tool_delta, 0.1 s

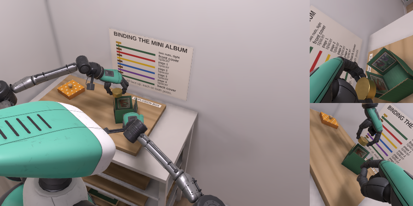R -83 803 730, -4 97 25, -13 -25 96, 0, tips 32 78 94, 29 110 122, 6 40 64, -10 38 59, -22 38 54. L -153 783 959, 9 97 25, -98 13 -16, 41, tips 15 -15 124, 23 -71 125, 7 -71 125, -10 -43 56, -22 -42 51. Base. Camera 925, 2 66 75, 100 -2 0

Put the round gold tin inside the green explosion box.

Rt500500500i500500500m500500500r500500500l500500500 L533480493500502501485t501483497i499508498m500508497r500500500l501501501 B500500500
